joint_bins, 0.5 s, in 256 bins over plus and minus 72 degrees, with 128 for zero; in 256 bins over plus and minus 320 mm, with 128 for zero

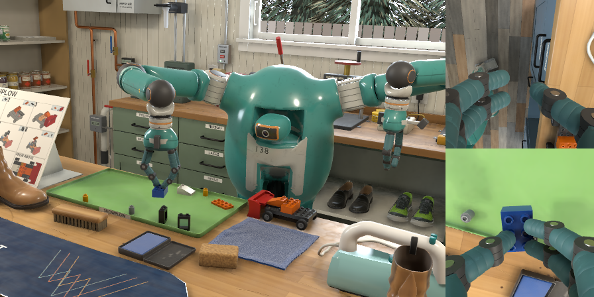R joints 93 67 -76 86 99 -89 -53, 521 -283 104, 0 0 -100, -3 100 0, 8, tips 0 -13 145, 12 12 147, -12 12 147. L joints 106 89 -83 113 -70 89 25, 401 314 172, 0 0 -100, 94 -35 0, 18, tips 0 18 146, 12 -18 147, -12 -16 147. Torso joints 478. Base. Camera 1728 71 541, -95 -15 -26, -17 99 4

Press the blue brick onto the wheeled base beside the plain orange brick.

138 104 129 134 128 125 115 0 128 128 128 128 128 128 128 128 128 128 128 128 128 128 128 128 38 128 128 128 128 128 128 128 128 128 128 128 128 128
